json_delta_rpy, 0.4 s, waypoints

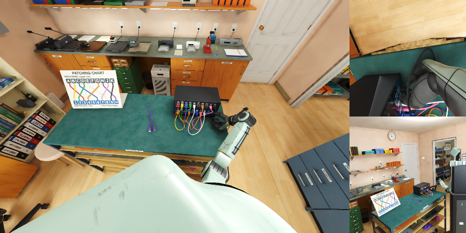R 596 380 917, -12 96 -24, 3 -24 -97, 12, tips 20 34 149, 20 79 150, 8 52 90, -14 48 80. Base. Head 59 52. Camera 69 65 1606, 32 53 -79, 86 -51 0

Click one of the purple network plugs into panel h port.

{"arm": {"position": {"x": 0.4, "y": -1.9, "z": -0.7}, "rotation": {"roll": 5.9, "pitch": 7.5, "yaw": 0.3}, "thumb": {"thumb_x": -0.8, "thumb_y": -0.6, "thumb_z": -0.8}, "index": {"index_x": -0.4, "index_y": -0.4, "index_z": -0.1}, "middle": {"middle_x": -0.2, "middle_y": -0.2, "middle_z": 0.1}, "ring": {"ring_x": 0.0, "ring_y": 0.0, "ring_z": 0.1}}, "base": {"forward": -0.1, "left": 0.0, "turn_left": 0.0}}
